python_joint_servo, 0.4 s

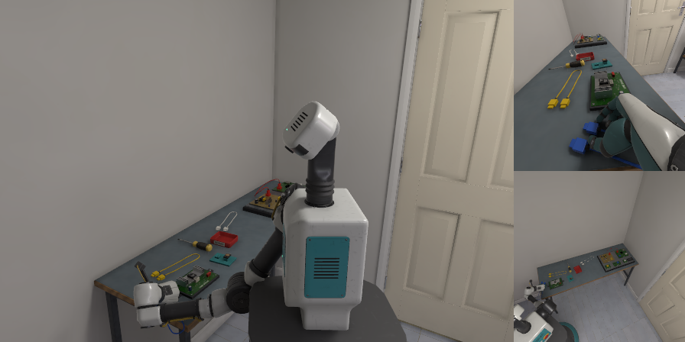R joints 26 -3 55 -56 -94 161, 482 -383 14, 41 -53 -74, -79 -61 0, 16, tips 15 25 125, 15 68 125, 6 43 74, -10 40 66, -22 39 59. Torso joints 375. Base. Camera 131 791 888, 0 -95 -31, -100 -1 1
arm.servo_j([0.458, -0.049, 0.960, -0.972, -1.644, 2.817])
arm.gripper.move(0.016)
arm.move_thumb(0.015, 0.025, 0.125)
arm.move_index(0.015, 0.068, 0.125)
arm.move_middle(0.006, 0.043, 0.074)
arm.move_ring(-0.010, 0.040, 0.066)
arm.move_little(-0.022, 0.039, 0.059)
torso.move(0.375)
base.move(0.000, 0.000, 0.000)

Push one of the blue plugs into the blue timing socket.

arm.servo_j([0.462, -0.047, 0.950, -0.971, -1.642, 2.821])
arm.gripper.move(0.000)
arm.move_thumb(0.015, 0.034, 0.124)
arm.move_index(0.015, 0.058, 0.125)
arm.move_middle(0.006, 0.043, 0.075)
arm.move_little(-0.021, 0.039, 0.059)
